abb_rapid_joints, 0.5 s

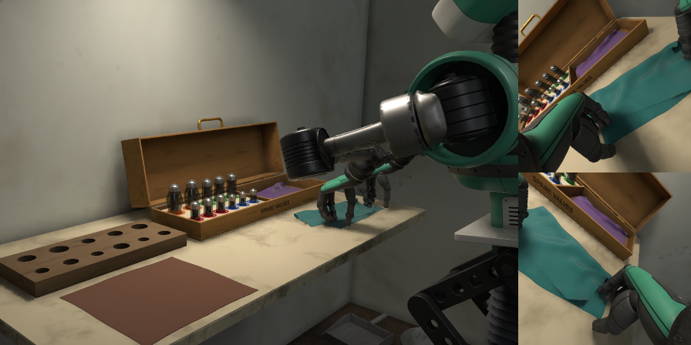R joints -50 115 27 119 39 -33 77, 485 -274 801, 0 1 -100, 99 11 0, 41, tips 9 4 124, 21 63 128, 4 56 125, -12 56 121, -28 58 110. L joints 77 17 -94 103 31 -85 92, 467 -59 801, 0 0 -100, -100 -1 0, 33, tips 9 -8 124, 21 -56 125, 4 -55 125, -13 -56 122, -27 -58 109. Torso joints 224. Base. Camera -275 1064 1209, 66 -72 -21, -73 -68 2
T_ROB_R: MoveAbsJ [-49.8,115.3,26.8,118.5,39.1,-33.1,76.9], vmax, fine, tool0;
T_ROB_R: g_MoveTo 40.7;
T_ROB_R: Set_thumb [8.9,3.6,124.0];
T_ROB_R: Set_index [21.2,62.7,128.5];
T_ROB_R: Set_middle [3.8,56.0,125.1];
T_ROB_R: Set_ring [-12.4,55.7,121.2];
T_ROB_R: Set_little [-28.0,58.1,109.5];
T_ROB_L: MoveAbsJ [77.5,17.1,-93.8,103.1,30.8,-85.3,91.7], vmax, fine, tool0;
T_ROB_L: g_MoveTo 32.7;
T_ROB_L: Set_thumb [8.8,-7.9,123.8];
T_ROB_L: Set_index [20.7,-56.0,125.2];
T_ROB_L: Set_middle [3.8,-55.3,125.3];
T_ROB_L: Set_ring [-12.8,-56.0,121.7];
T_ROB_L: Set_little [-27.4,-58.3,109.4];
Set_torso [223.5];
Set_base [0.0,0.0,0.0];

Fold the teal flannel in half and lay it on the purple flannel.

T_ROB_R: MoveAbsJ [-50.7,117.6,27.8,116.5,40.5,-32.2,77.2], vmax, fine, tool0;
T_ROB_R: g_MoveTo 42.0;
T_ROB_R: Set_thumb [8.6,3.9,124.4];
T_ROB_R: Set_index [22.0,63.7,128.0];
T_ROB_R: Set_middle [3.8,56.1,125.0];
T_ROB_R: Set_ring [-12.4,55.8,121.2];
T_ROB_R: Set_little [-27.9,58.7,109.5];
T_ROB_L: MoveAbsJ [77.6,16.7,-93.4,101.1,31.0,-84.1,90.5], vmax, fine, tool0;
T_ROB_L: g_MoveTo 32.6;
T_ROB_L: Set_thumb [8.7,-7.7,123.8];
T_ROB_L: Set_middle [3.9,-54.8,125.3];
Set_base [-0.2,0.0,0.0];
